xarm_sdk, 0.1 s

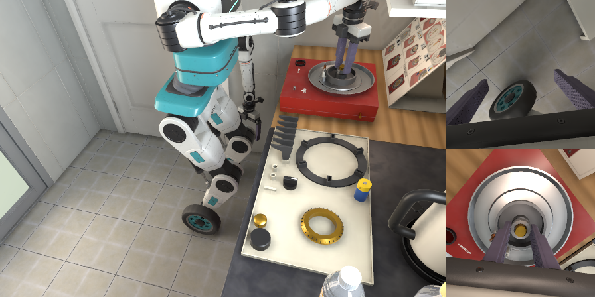R 523 55 908, 0 0 -100, 63 -77 0, 37. L 100 318 288, -2 -6 -100, 88 -48 1, 128. Base. Camera 463 -1016 1512, -27 67 -69, 95 30 -8
right.set_servo_cartesian([522.7, 55.3, 908.4, -179.7, 0.0, 39.2])
right.set_gripper_position(245)
left.set_servo_cartesian([100.1, 318.4, 288.0, 179.6, 3.7, 61.6])
left.set_gripper_position(850)
base.move(0.0, 0.0, 0.0)

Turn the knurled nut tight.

right.set_servo_cartesian([523.7, 55.2, 908.4, -179.7, 0.0, 27.7])
right.set_gripper_position(179)
left.set_servo_cartesian([100.2, 318.5, 288.0, 179.6, 3.7, 61.6])
